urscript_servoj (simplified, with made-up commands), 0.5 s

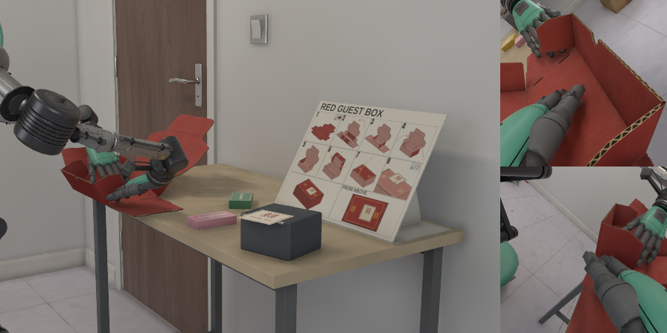R joints 35 56 -46 85 109 -70 -91, 421 -235 734, -2 16 -99, -10 98 16, 29, tips 55 104 74, 26 144 96, 6 151 104, -18 145 98, -40 123 85. L joints 42 34 -51 90 75 -68 -56, 460 74 743, 2 4 -100, 0 100 4, 30, tips 56 -104 74, 26 -143 97, 4 -154 101, -18 -145 98, -39 -122 85. Torso joints 241. Base. Camera -250 -1623 1146, 58 80 -18, 81 -59 1
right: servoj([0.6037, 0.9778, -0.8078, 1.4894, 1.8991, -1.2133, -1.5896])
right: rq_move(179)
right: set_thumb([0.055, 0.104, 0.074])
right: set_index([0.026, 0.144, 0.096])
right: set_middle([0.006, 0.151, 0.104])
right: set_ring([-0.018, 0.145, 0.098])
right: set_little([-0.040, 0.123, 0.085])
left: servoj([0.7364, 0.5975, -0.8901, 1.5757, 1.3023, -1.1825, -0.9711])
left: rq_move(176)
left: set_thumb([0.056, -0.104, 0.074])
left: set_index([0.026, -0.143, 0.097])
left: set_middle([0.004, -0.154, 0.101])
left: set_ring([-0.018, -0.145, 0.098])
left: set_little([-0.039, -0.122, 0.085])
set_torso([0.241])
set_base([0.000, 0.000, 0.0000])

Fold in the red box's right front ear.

right: servoj([0.7588, 0.7695, -0.8822, 1.3564, 1.7942, -1.3549, -1.6204])
right: rq_move(177)
right: set_middle([0.004, 0.154, 0.101])
right: set_ring([-0.018, 0.145, 0.097])
left: servoj([0.7598, 0.5782, -0.9277, 1.5549, 1.2479, -1.2150, -0.9307])
left: rq_move(216)
left: set_index([0.026, -0.143, 0.096])
left: set_middle([0.005, -0.135, 0.118])
left: set_ring([-0.018, -0.145, 0.097])
left: set_little([-0.039, -0.122, 0.086])
set_base([0.000, 0.000, 0.0001])
